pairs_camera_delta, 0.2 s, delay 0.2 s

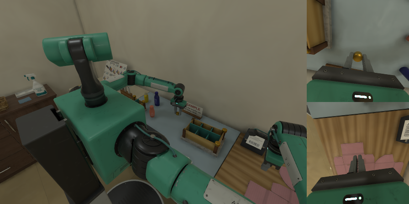R 477 277 597, 6 82 57, 62 -47 62, 4. L 191 85 1084, 6 82 57, -78 -32 54, 29. Base. Camera 772, -6 -82 -56

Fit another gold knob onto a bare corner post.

R: position x=+0 y=+0 z=+0 rotation rx=+0.0 ry=+0.1 rz=-0.1 grip=+3 | L: position x=+63 y=+0 z=-71 rotation rx=+0.0 ry=+0.3 rz=-0.5 grip=-28 | base forward=+0 left=+0 turn_left=+0.0
